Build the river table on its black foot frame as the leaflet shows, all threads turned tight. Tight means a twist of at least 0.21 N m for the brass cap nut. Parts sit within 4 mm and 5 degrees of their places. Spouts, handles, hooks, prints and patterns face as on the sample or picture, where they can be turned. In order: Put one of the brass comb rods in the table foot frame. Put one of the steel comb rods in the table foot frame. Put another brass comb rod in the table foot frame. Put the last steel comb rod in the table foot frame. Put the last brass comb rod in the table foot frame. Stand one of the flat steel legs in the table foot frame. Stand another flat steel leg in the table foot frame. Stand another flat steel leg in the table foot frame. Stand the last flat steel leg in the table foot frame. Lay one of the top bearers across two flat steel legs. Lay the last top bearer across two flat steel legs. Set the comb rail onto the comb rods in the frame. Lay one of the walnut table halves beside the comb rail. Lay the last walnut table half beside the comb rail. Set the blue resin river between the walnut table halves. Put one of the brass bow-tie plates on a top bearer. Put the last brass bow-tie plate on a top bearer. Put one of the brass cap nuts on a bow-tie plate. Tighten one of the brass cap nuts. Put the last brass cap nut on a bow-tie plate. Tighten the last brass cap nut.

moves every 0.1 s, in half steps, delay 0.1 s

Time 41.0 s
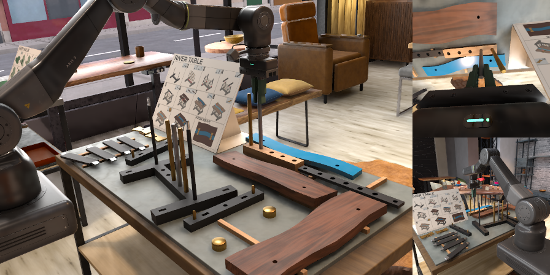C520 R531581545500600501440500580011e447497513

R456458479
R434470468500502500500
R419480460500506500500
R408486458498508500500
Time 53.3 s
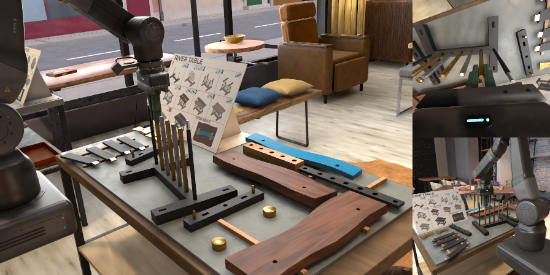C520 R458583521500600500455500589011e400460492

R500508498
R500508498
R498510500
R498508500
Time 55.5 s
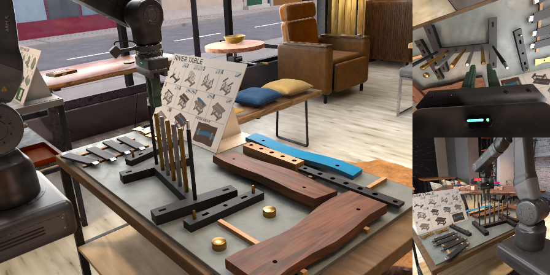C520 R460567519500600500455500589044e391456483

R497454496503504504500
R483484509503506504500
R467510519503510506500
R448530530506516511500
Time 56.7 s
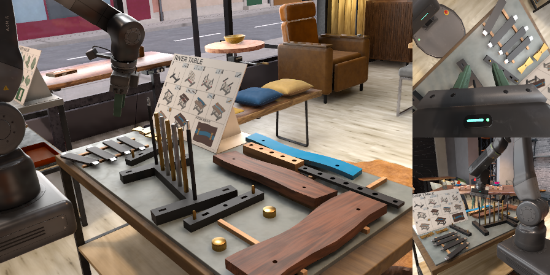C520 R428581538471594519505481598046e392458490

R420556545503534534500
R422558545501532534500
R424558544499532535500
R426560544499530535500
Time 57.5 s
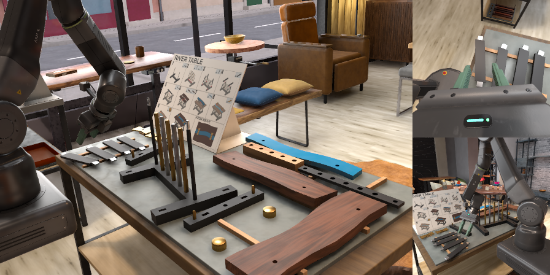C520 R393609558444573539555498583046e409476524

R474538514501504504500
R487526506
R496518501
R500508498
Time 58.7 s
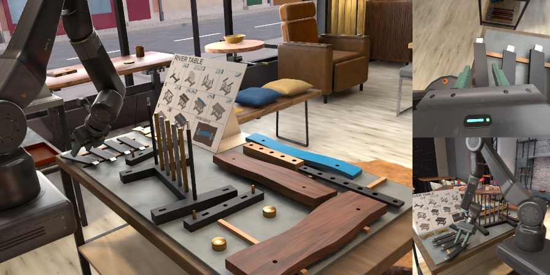C520 R388617561443571541558500582046e411482531

R499528496
R502528498
R500520498
R499510496
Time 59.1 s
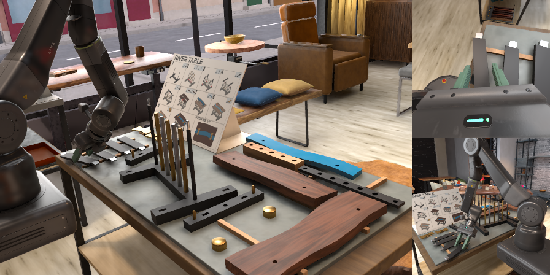C520 R388623561443571541558500582046e414486534

hold
hold
R498498498500500500460
R498500498500500500460
R500500498500500500460
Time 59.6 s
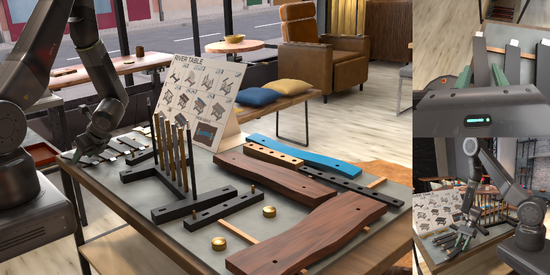C520 R388623561443571541558500582041e415487535

R500498498500500500460
hold
R500498498
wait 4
R500480498
R500460498
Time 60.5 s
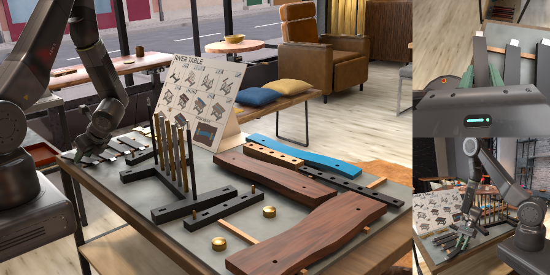C520 R388623561443571541558500582033e414486534

R503436493506496497500
R509416491511490494500
R520404485520482487500
R529402477529474477500
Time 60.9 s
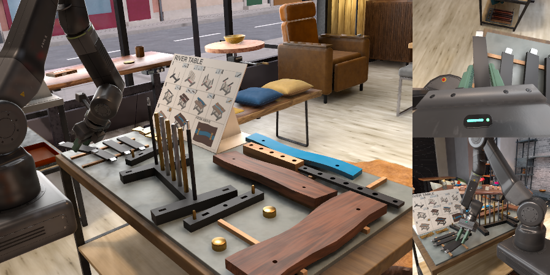C520 R389611560443571541555495584033e408476525

R540404471537464468500
R547410466544456461500
R555418461546452458500
R560424458546452456500
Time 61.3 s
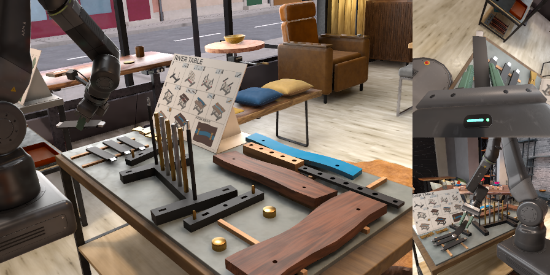C520 R399588553449572547520457588033e396460497

R564428456545452454500
R568434453543452453500
R571440450541452451500
R575444450541450449500
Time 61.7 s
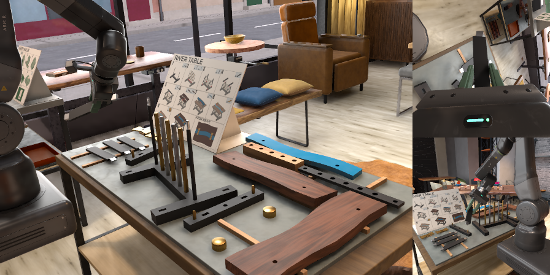C520 R411574544455572553477434571033e390456484

R577446447538450447500
R577450447538452447500
R578454445536452446500
R580456445534452444500
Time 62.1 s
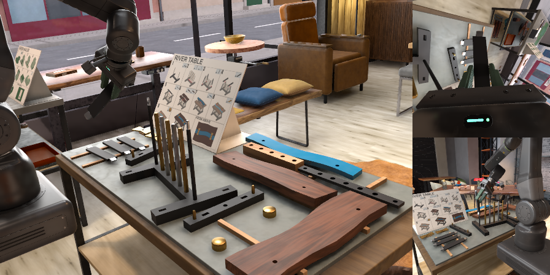C520 R430561531464572560425440528033e386455475

R580458445532452444500
R582462445532452444500
R584464442529452443500
R584468442526456443500
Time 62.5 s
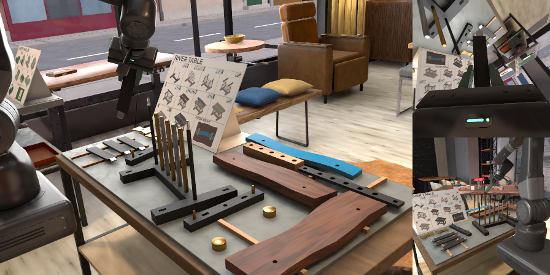C520 R448553519472571565404476485033e390455473

R584474440522462450500
R585480438518468459500
R587488438512478472500
R585498438505488483500
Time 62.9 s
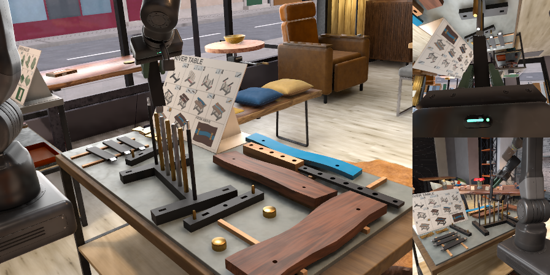C520 R467547505478569569410514458033e402458470

R583512438503496491500
R579526439
R573546446
R564564454
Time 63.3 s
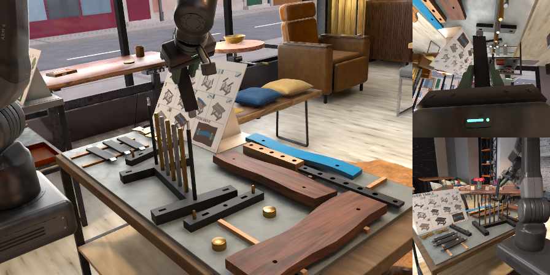C520 R485552491480569569413519455033e420465466

R551580462500500500500
R538590470
R525598480
R518600485
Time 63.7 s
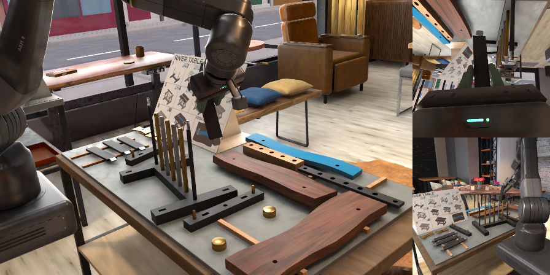C520 R496571483479569569413519455033e437475462

R509590493
R503574495
R498552498
R498532500
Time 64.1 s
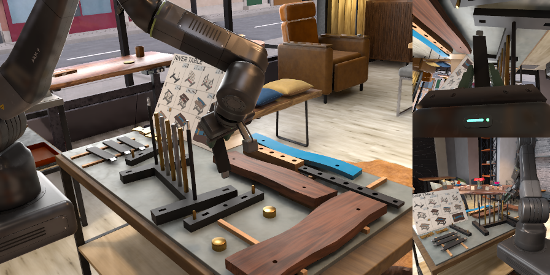C520 R499588481480569569413519455033e445482460

R498516500
R498508500
hold
hold
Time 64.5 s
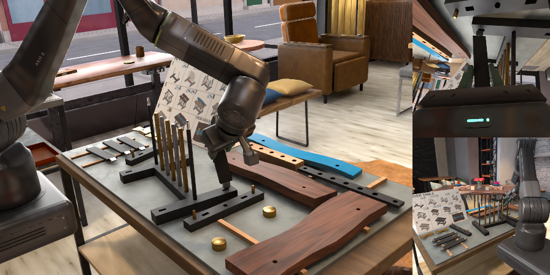C520 R499594481480569569413519455033e448485460

hold
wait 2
R494496501
hold
hold
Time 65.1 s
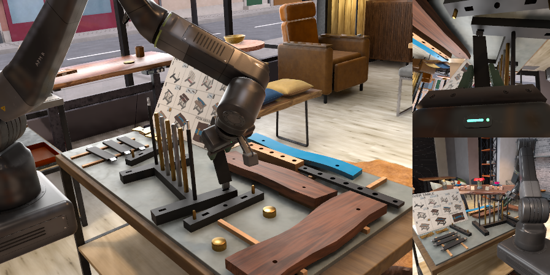C520 R498594481480569569413519455033e448485460

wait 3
R498500498
R498504498
R498508498
R496508501
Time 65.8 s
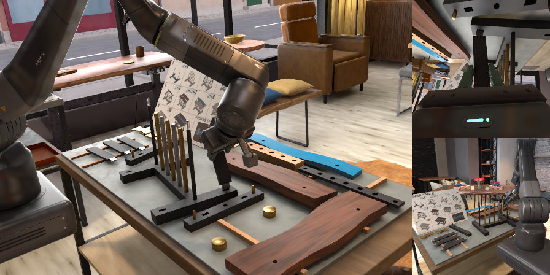C520 R498595481480569569413519455033e449486460

R496508501
R496508501
R498508502500500498500
R498508502498500498500
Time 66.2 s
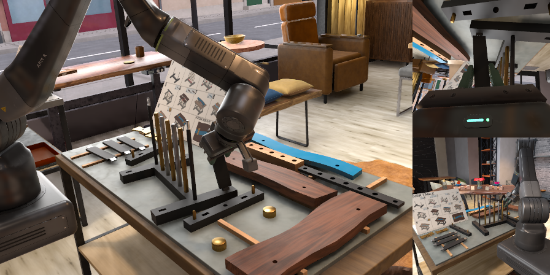C520 R498597481480569569413519455033e450486460

R496506503
R496502501500502498500
hold
R498498500
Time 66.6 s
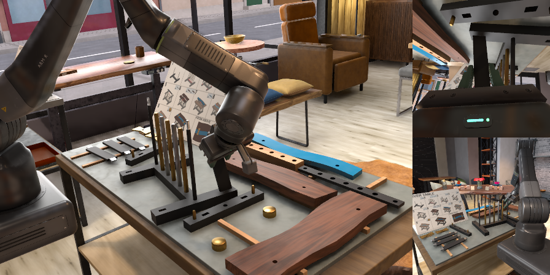C520 R498599481481570568413520456033e450487460

hold
R498500500500498500510
hold
hold
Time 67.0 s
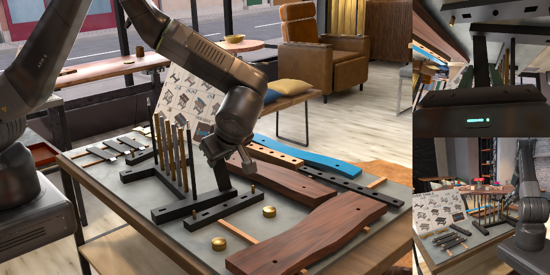C520 R498599481480570568413519455034e450487460

hold
hold
hold
R498496498
R500486490
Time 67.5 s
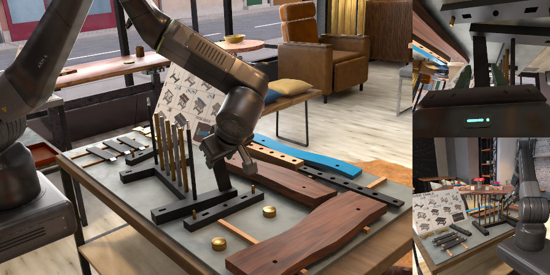C520 R498599481480570568413519455043e450487460

R505472479500502500503
R506448471
R505426469498500498500
R503410477495500497500
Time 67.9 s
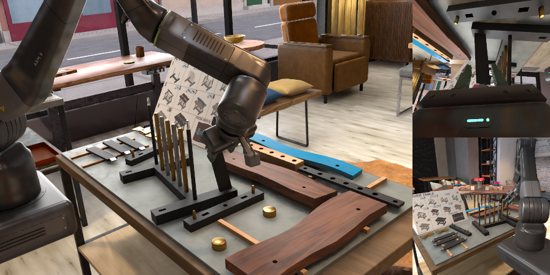C520 R500589475481571568413519455046e446483458

R501404492495500495500
R496416513493500493500
R489438534491500493500
R483464557489500492500
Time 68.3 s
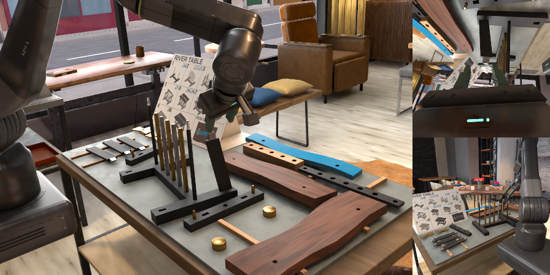C520 R499571478485575564413521454046e434473462

R480488576486502488500
R476510591481502483500
R474522595477502481500
R474526595475502480500
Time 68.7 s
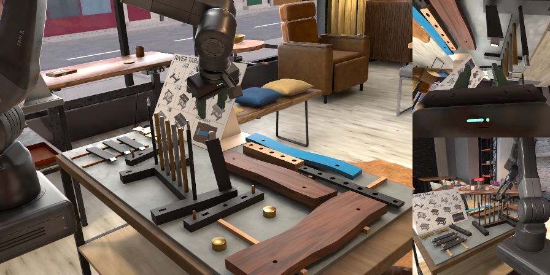C520 R495572496494585552415524452046e423466473

R474526593475502480500
R474526593475500480500
R474526593475500480500
R472526591473502480500
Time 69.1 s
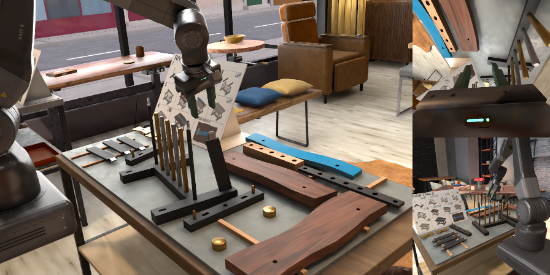C520 R490578517508594534419526448046e414463485

R468526590473502480500
R461526589473500480500
R456526584473502482500
R450528581473502482500
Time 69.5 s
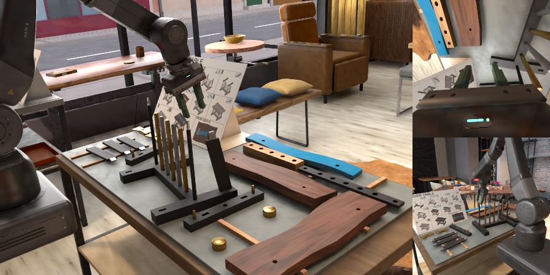C520 R483584535521597516422526443046e410464495

R445528575473502482500
R438526570473502484500
R433526565473502484500
R426526558471502484500
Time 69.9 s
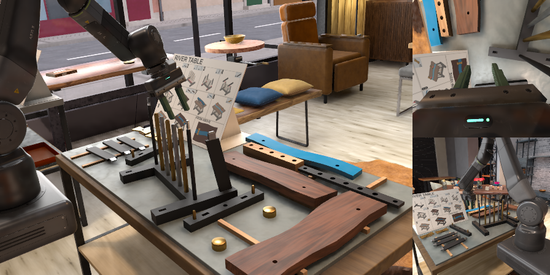C520 R469591553534594492425523438046e403469515

R421526553471502484500
R418524545471500484500
R413524540472502486500
R408522535472502486500
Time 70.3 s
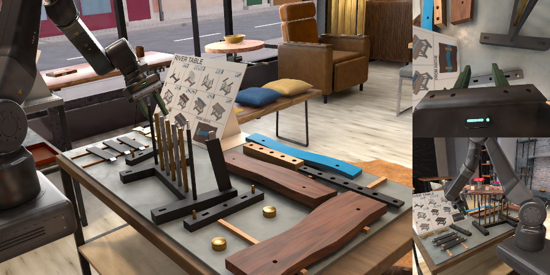C520 R450596564545585471427517434046e394476531

R407522529472502486500
R404520523470502489500
R404520519470504489500
R402520519472504488500
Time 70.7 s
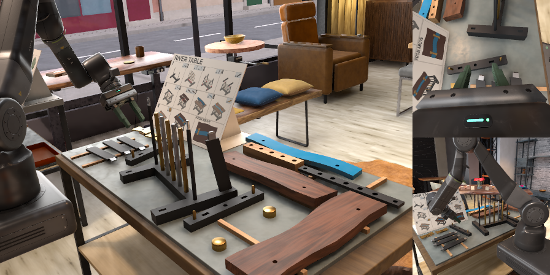C520 R432601570552573455427510432046e384484543

R402520521474502490500
R402522521479502493500
R404524521483504495500
R408528521487502496500
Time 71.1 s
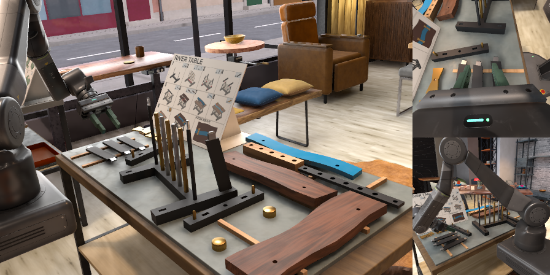C520 R410606575556559442426503432046e369496554

R418534519491502497500
R443538513
R469536507498500500500
R486526502
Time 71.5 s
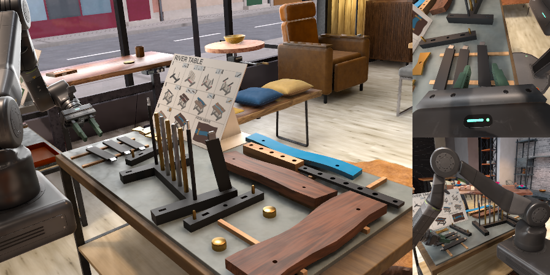C520 R395613579556554438426501433046e357507561

R496516501
R500508498
hold
hold
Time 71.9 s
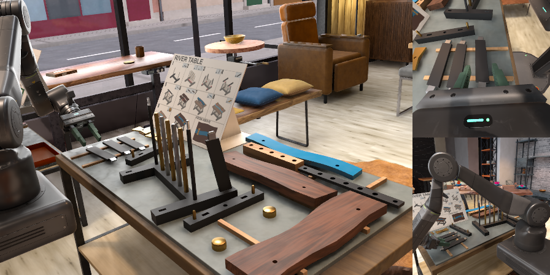C520 R394617580556554438426500433046e356511562

hold
hold
hold
R504500497
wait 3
R501514496
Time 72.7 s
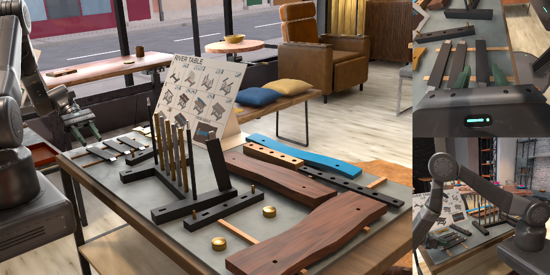C520 R394617580556554438426500433046e356511563

R503528495
R502528498
R500518498
R500508498
